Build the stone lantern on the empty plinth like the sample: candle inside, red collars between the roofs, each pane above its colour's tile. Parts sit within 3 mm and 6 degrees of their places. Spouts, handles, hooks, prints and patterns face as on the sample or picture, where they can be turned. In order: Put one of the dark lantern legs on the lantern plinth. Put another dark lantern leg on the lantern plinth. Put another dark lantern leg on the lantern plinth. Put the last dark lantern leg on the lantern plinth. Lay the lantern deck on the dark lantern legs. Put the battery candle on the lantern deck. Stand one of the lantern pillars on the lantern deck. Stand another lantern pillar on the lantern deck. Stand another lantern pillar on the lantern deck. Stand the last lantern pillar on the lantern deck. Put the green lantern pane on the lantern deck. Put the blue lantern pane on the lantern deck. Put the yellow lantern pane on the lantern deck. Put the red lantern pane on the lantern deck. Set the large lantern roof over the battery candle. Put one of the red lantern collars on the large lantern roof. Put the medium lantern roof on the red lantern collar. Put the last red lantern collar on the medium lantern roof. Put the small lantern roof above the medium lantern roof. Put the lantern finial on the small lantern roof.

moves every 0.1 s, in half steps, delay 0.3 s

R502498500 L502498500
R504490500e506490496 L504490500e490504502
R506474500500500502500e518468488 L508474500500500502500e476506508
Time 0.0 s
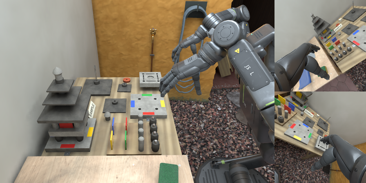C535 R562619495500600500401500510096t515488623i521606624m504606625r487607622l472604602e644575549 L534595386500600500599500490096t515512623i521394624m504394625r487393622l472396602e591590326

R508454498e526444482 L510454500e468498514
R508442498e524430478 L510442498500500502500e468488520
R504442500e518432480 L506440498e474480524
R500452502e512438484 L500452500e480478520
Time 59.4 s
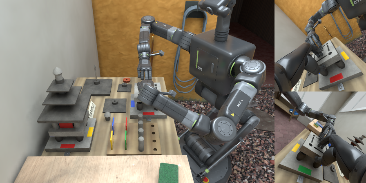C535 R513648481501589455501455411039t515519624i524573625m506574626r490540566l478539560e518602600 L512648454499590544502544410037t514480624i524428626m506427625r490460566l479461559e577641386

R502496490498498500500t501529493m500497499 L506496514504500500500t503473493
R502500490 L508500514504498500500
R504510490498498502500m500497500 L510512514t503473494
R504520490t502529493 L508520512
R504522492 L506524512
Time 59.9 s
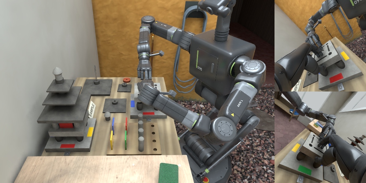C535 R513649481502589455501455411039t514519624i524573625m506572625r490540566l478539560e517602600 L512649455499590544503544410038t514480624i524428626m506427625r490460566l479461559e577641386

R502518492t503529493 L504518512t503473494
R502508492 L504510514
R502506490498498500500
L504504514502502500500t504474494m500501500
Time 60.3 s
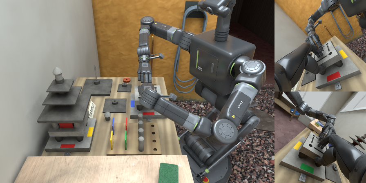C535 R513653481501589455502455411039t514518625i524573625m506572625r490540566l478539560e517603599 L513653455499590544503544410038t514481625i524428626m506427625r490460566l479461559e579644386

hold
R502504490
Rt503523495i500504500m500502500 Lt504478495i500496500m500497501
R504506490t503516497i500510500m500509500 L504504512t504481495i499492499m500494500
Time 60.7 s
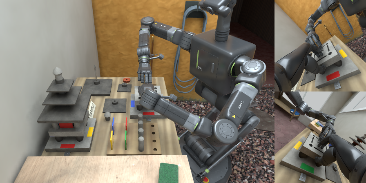C535 R513653481501589455502455411039t514519624i524573625m506573625r490540566l478539560e517604599 L513653455498590544503544410038t514480625i524428626m506427625r490460566l479461559e579644386

R504506494498502500500t503510498i500513500m500515500 L506504508502504500500t504482496i499494500m500493501
R504504498t503507499m500516501e502508504 L506504500t504483496i500497500m500494500
R504500506498500500500t503504500m500507500e508514508 L506500494t503485497m500499500
R504496514t503502500m500501500e514514514 L506496486t503488498
R504490516t503498501m500498500e518512518 L506488484t502492499m500503500
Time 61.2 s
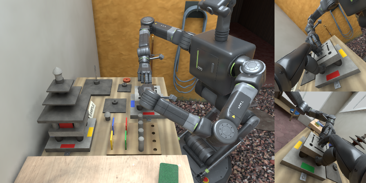C535 R513654481500589455502455411049t514520624i524583626m506584625r490540566l478539560e517604599 L513654454499590544502544410043t515479624i523421625m506421626r490460566l479461559e579644386

R504486512t502495501m500498500 L504484488t501497500
R502478504500502500500t499488501 L502476496500498500500t500506501
R502462500504506500500t498488500 L502466498496494500500t498514502
R494438498506512500500 L502446492490490500500t498515502
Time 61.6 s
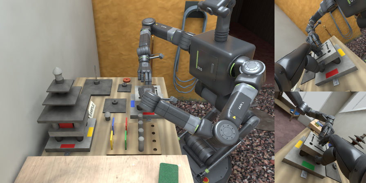C535 R513653484501589454502454411051t517521624i524586625m506587625r490540566l478539560e519606602 L513653452499589545502545411032t517468622i524421626m506421625r490460566l479461559e580645385

R482412498508518500500 L502428482486486500500t498511501
R462402498510524498500 L500422470482482498500e498436474
R438408500512528498500e492456484 L498428456480482498500e502432474
R416428500512528498500e486458476 L494440444480482496500t500501500
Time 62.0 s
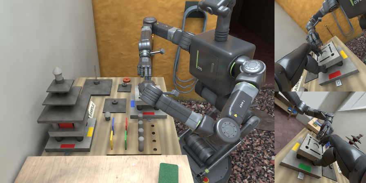C535 R512645484499590457497457410063t516509625i524586625m506586625r490540566l478539560e521604603 L513645450497591541506541409045t516481624i524421626m506422626r490460566l479461559e579641384

R402446499512528498500e482462472 L492450434482482496500
R392464499512528498500e478466466 L492458428482480496500
R388478499512528498500 L494468424482480496500
R386490499512528496500 L494476420480480496500
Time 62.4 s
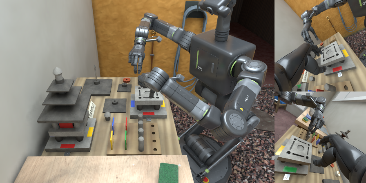C535 R498628484493593465479464409064t515508624i524586625m506586625r490540566l478539560e520597601 L512632441495596528519528406048t515484624i524421626m506422626r490460566l479461559e579628379

R386500497512528496500 L494484418480482494500
R386508497512528496500e468476446 L492490418482482494500
R386518497512528496500e468478442 L492498418482480492500
R388522495510528496500e468482438 L494500426484482494500
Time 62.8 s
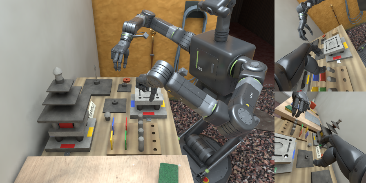C535 R475624485490596475461473412064t515508624i524586625m506586625r490540566l478539560e515591593 L510627425495599514532515407048t515485624i524421626m506422626r490460566l479461559e582620375

R388532495510528494500 L498504442486488494500
R390536495510528494500 L498502462492492498500
R394546497510528494500 L500502482496496498500
R398552497510528494500
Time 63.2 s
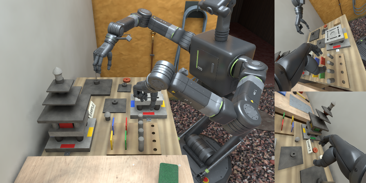C535 R451628484490598484443481420064t515508624i524586625m506586625r490540566l478539560e508587582 L509627409499600503544503410048t515485624i524421626m506422626r490460566l479461559e584614374

R402562495510528494500e469520410
R410570495510528492500
R422582496508528492500
R442584498506526494500
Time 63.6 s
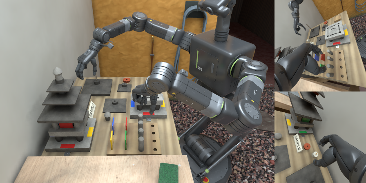C535 R430638484494600493428490431064t515508624i524586625m506586625r490540566l478539560e501588567 L508627405500600500547500411048t515485624i524421626m506422626r490460566l479461559e584613373

R466578500506520496500
R484558500504512498500
R496534500502506500500
R500516502
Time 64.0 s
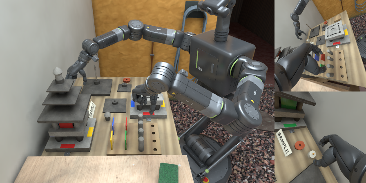C535 R415654483499600498416498446064t515508624i524586625m506586625r490540566l478539560e496596550 L508627405500600500546500411048t515485624i524421626m506422626r490460566l479461559e584613373

hold
R504500500
hold
hold
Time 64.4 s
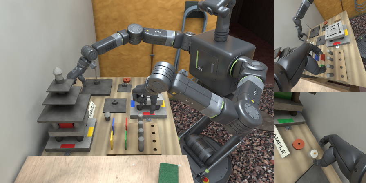C535 R414660484500600500414500449064t515508624i524586625m506586625r490540566l478539560e495600545 L508627405500600500546500411048t515485624i524421626m506422626r490460566l479461559e584613373

hold
hold
L502496502
R504498504
L502496502
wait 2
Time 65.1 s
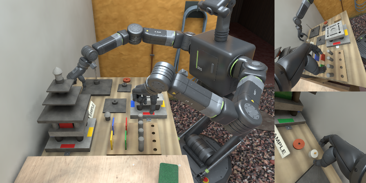C535 R414661483500600500414500449064t515508624i524586625m506586625r490540566l478539560e495601545 L508627405500600500546500411048t515485624i524421626m506422626r490460566l479461559e584613373

hold
R504510500t500505500i500496500m500496500
R506524500t500510500i500490500m500490500e498508492
R506542500t500512500i500488500m500488500e498516490
R504548502t500511500i500488500m500488500
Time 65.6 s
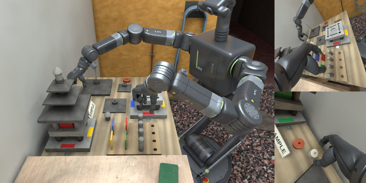C535 R414661484500600500414500449063t515508624i524586625m506586625r490540566l478539560e495600546 L508627405500600500546500411048t515485624i524421626m506422626r490460566l479461559e584613373

R504546502t500510500i500490500m500489500
R502528500t499504500i500495500m500495500
R504512500t499499500i500496500m500496500
R504504500t500505499i500497499m500498499l500500499
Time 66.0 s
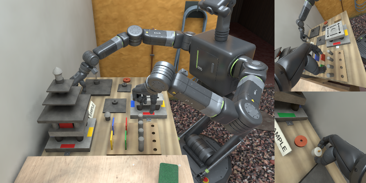C535 R414670484500600500414500449038t516520625i524573626m506573625r490540566l478539560e495603545 L508627405500600500546500411048t515485624i524421626m506422626r490460566l479461559e584613373

Rt501512497i499495499m500495498r500500498l501500497
Rt502518495i499493498m500494497r500500497
Rt502517496r500500497 L502498502
Rt502518496i499491498m500492498r500500497l501500497
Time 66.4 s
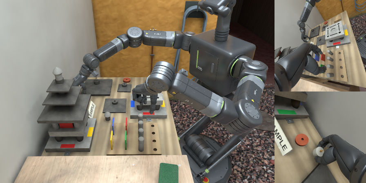C535 R414672484500600500414500449033t515521625i524569625m506569625r490540566l478539559e495605545 L508627405500600500546500411048t515485624i524421626m506422626r490460566l479461559e584613373

Rt502517496r500500497
hold
R502494500r500500497l500500498
R504488500
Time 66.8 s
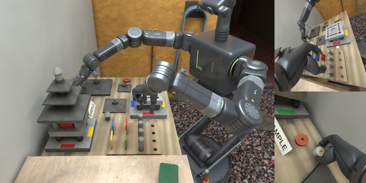C535 R414672484500600500414500449031t515523624i524569625m506569625r490540562l479539556e495605545 L508627405500600500546500411048t515485624i524421626m506422626r490460566l479461559e584613373

R512476500
R526462498r500501498l500501498
R550444494
R572436490
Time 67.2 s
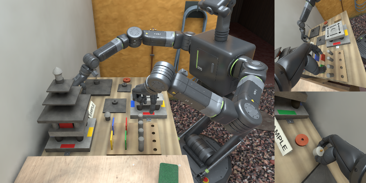C535 R415671484500600500414500449031t515523624i524569625m506569625r490539559l479539553e495605545 L508627405500600500546500411048t515485624i524421626m506422626r490460566l479461559e584613373

R588430487r499501499l500501499
R594434485500500498500
R600436483
R602442485r500502499l500501499
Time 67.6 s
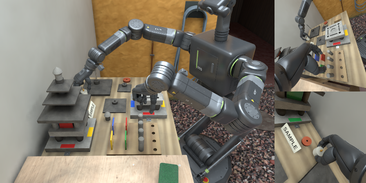C535 R425661482499600500414499449031t515523624i524569625m506569625r491540557l479540552e496596552 L508627405500600500546500411048t515485624i524421626m506422626r490460566l479461559e584613373

R606446485
R608450485
R610454483
R610460483
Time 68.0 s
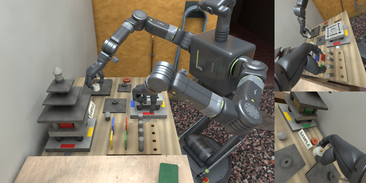C535 R445649479499600500414499449031t515523624i524569625m506569625r490542556l478542551e501584560 L508627405500600500546500411048t515485624i524421626m506422626r490460566l479461559e584613373

R610466481e518464500
R614472481e518462492
R614480483e516464486
R616488483e512468480
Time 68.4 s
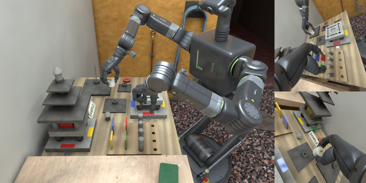C535 R467641475499600500414499449031t515523624i524569625m506569625r490543556l478542551e505577564 L508627405500600500546500411048t515485624i524421626m506422626r490460566l479461559e584613374

R614498483e510470470
R616508483e508472460
R606520485e504478454
R596528487e500484448
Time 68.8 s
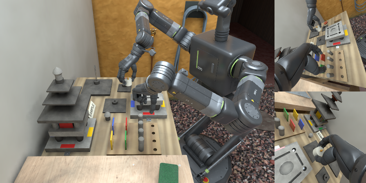C535 R490637472499600500414499449031t516523624i524569625m506569625r490543556l478542551e508570562 L508627405500600500546500411048t515485624i524421626m506422626r490460566l479461559e584613374

R568532492e496496454
R542530494e494502466
R516524498e494506480
R506516502
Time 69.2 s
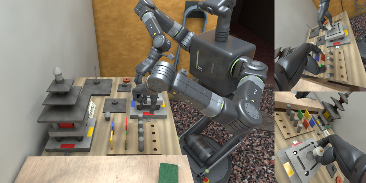C535 R510642468499600500414499449031t516523624i524569625m506569625r490543556l478542551e509565553 L508627405500600500546500411048t515485624i524421626m506422626r490460566l479461559e584613374

hold
hold
hold
hold
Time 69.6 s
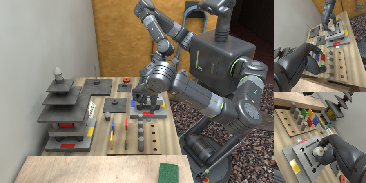C535 R513647468500600500414500449031t516523624i524569625m506569625r490543556l478542551e508566548 L508627405500600500546500411048t515485624i524421626m506422626r490460566l479461559e584613374

hold
R500498500
R498498502
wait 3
R502502502500500502500
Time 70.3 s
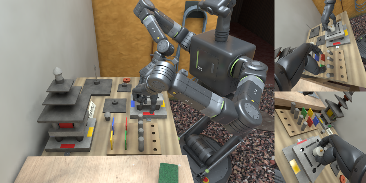C535 R513647468500600500414500449031t516523624i524569625m506569625r490543556l478542551e508566548 L508627405500600500546500411048t515485624i524421626m506422626r490460566l479461559e584613374

R502506502500500504500
R502510502
R500510502500500502500
R500506500
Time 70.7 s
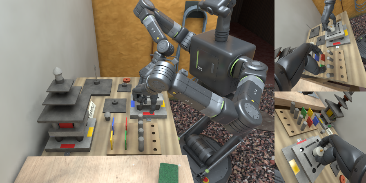C535 R513647468499600500414499449031t516523624i524569625m506569625r490543556l478542551e508566549 L508627405500600500546500411048t515485624i524421626m506422626r490460566l479461559e584613374

R500502496
R502498498
R502498502
R502500504
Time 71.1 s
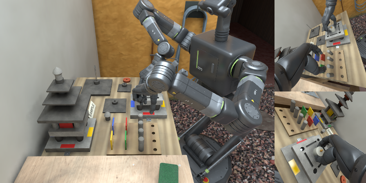C535 R513649468498600500414498449031t515523624i524569625m506569625r490543556l478542551e508567547 L508627405500600500546500411048t515485624i524421626m506422626r490460566l479461559e584613374

R500502504
hold
hold
Rt502513498i499493499m500494498 L496506514500496500500t500497500i500504500m500503500
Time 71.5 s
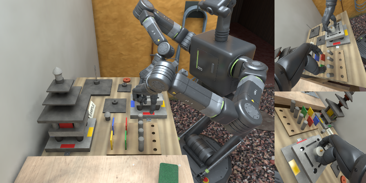C535 R513649468498600500414498449031t515523624i524569625m506569625r490543556l478542551e507567547 L508627405500600500546500411048t515485624i524421626m506422626r490460566l479461559e584613374

R502498502t501504499i500498499m500498499 L492516528500492500500t500495500i500506500m500505500
Rt500499500i500501500m500501500 L486532550500486500500m500505500
Rt500499500 L482544564500480502500t500496500i500505500m500505500e498520502
R502494502t500499500i500502500m500502500 L480560572500476502500t500499500i500502500m500501500
R502486502t500498500i500503500m500503500 L482572568500472500500t501489498i499507499m500506498r500500498l500500499
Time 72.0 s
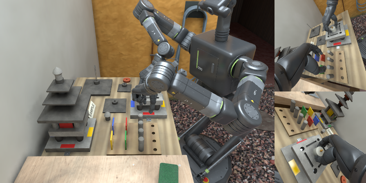C535 R513649468498600500414498449032t516523624i524569626m506569625r490543556l478542551e507567547 L508629408500600500549500413043t515483624i524424626m506424626r490460566l479461559e584614374

R498470506500498500500t500495500i500507500m500507500r500499502l500499501 L486582556500472500500t500499500i500501500m500501500r500500499l500500501
R492458516t500492500i500508500m500509500r500497503 L492584542500476502500t500493499i499504499m500505499l500500499
R480448540500496500500t499494500m500507500r500498506l501498505e518488574 L498574524500484502500t499503501i500497500m500498501r500500501l500500501
R468448564500494500500r500499504l501499504e521500606 L502554510500492500500
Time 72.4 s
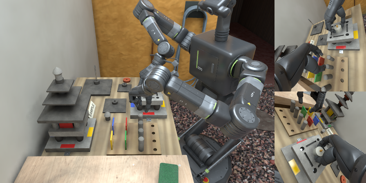C535 R513649468498600500414498449036t516521624i524571625m506571625r490543556l478542551e508567547 L503640420500600500562500422034t515478624i524430626m506428625r490460566l479461559e583619375

R456450586500492500500r500500503l501499506e525520632 L502534502500496500500
R451460596500492498500r500500502l500499504e529540638 L500518502m500499500
R449468598500492498500r500500502l500499504e527566634 L500504502
R447472600500492500500r500500502l500500502e529586626
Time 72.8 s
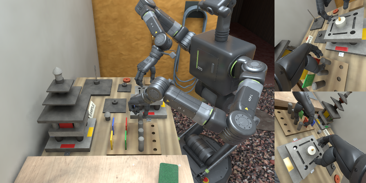C535 R509639475498600500415498447051t515514624i524579625m506580625r490540561l479540554e511565561 L502655426500600500571500430031t515476624i523430625m506430625r490460566l478461560e585626375

R447476600502492500500r500500502
R447476600502492500500r500500502
R447478600500492500500r500500502
R449482598500492500500
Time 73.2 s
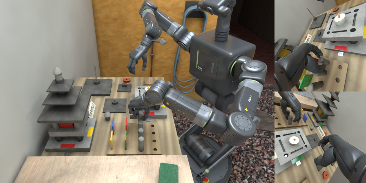C535 R498633494499600499418499442052t515513624i524579625m506580625r490540563l478539559e517577588 L502658426500600500572500430033t515477624i523429625m506429625r490460566l478461560e585628375

R449484596502492500500
R456486586502494500500
R466490568502496500500
R480494544502496500500
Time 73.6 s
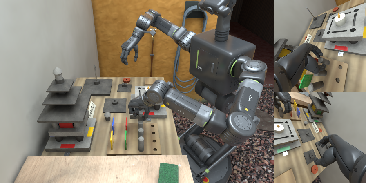C535 R488629515500600499422499438052t515513624i524579625m506580625r490540566l478539559e526594606 L502658426500600500572500430033t515477624i523429625m506429625r490460566l478461560e585628375

R492494520
R498494506
hold
hold
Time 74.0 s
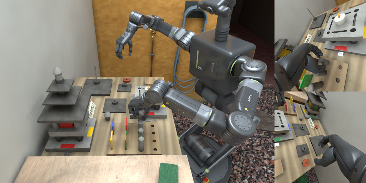C535 R480627529500600500424500435052t515513624i524579625m506580625r490540566l478539559e532603612 L502658426500600500572500430033t515477624i523429625m506429625r490460566l478461560e585628375

hold
hold
R504498498
R506498496
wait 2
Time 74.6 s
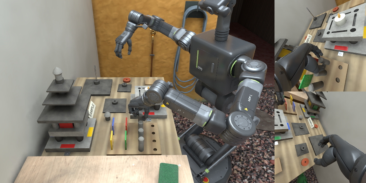C535 R479627530500600500424500435052t515513624i524579625m506580625r490540566l478539559e532604612 L502658426500600500572500430033t515477624i523429625m506429625r490460566l478461560e585628375

hold
L504500498t500494500i500505500m500506500
L504502498i500510500m500511500
Li500510500
Lt500495500i500505500m500505500
L502498498t500500499m500501500
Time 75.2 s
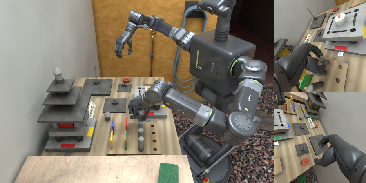C535 R480627530500600500424500435052t515513624i524579625m506580625r490540566l478539559e532603612 L502658426500600500572500430031t515476625i523430625m506430625r490460566l478461560e585628375

Lt500493498i500502499m500503499r500500499l501500499
Lt501487496i499505498m500506497r500500497l501500497
Lt502483495i499507497m499508496
L504492500r500500497
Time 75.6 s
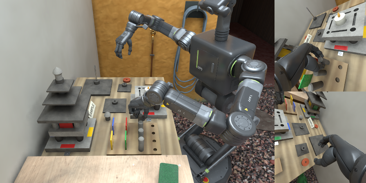C535 R480627530500600500424500435052t515513624i524579625m506580625r490540566l478539559e532603612 L502658426500600500572500430019t515472624i524438625m506438626r490460566l478461560e585628375

L504484500i499508498m499508497r500500497l501500497
L502466504t501485496
L502450512r500500497
L502428532r500500497l500500498
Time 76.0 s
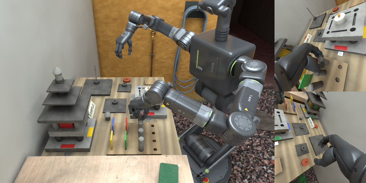C535 R480627530500600500424500435052t515513624i524579625m506580625r490540566l478539559e532603612 L502658426500600500572500430015t516469624i524439625m506439625r490460563l479461557e585628375

L502414552
L502410570r500499497l500500498e456448522
L502414580e450446530
L501424590e448450538
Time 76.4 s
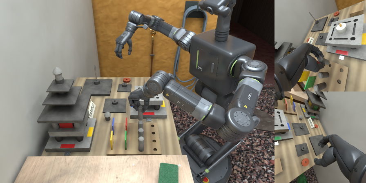C535 R480627530500600500424500435052t515513624i524579625m506580625r490540566l478539559e532603612 L502647430500600500572500430015t516469624i524439625m506440625r490460560l479461554e583624376

L501436598t500485495r500499499l500499499e446456546
L501452608e446462552
L501472612e446470558
L501496612r499499499l500499499
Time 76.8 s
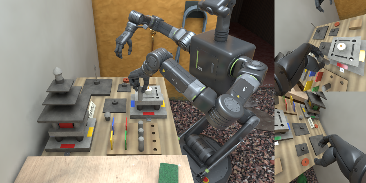C535 R480627530500600500424500435052t515513624i524579625m506580625r490540566l478539559e532604612 L502631447500600500572500430015t516469624i524439625m506440625r490459557l479461552e573614381

L501516602
L502532578
L502536550
L502530522
